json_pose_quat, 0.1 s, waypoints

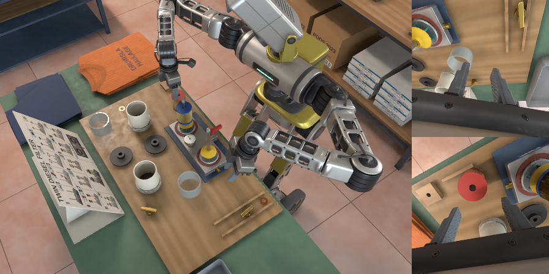R 296 -297 137, 1 0 -100, 35 94 0, 69. L 410 142 193, 29 -19 -94, 55 84 0, 36. Base. Camera 849 550 1262, -37 -43 -82, -74 67 -2
{"right": {"position": [0.296, -0.297, 0.137], "rotation": [0.005, 0.177, 0.984, 0.001], "gripper": 0.069}, "left": {"position": [0.410, 0.142, 0.193], "rotation": [0.167, 0.283, 0.943, -0.051], "gripper": 0.036}, "base": [0.000, 0.000, 0.000]}

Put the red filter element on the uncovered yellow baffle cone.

{"right": {"position": [0.272, -0.298, 0.112], "rotation": [0.002, 0.164, 0.986, 0.000]}, "left": {"position": [0.410, 0.142, 0.194], "rotation": [0.168, 0.282, 0.943, -0.051]}, "base": [0.000, 0.000, 0.001]}
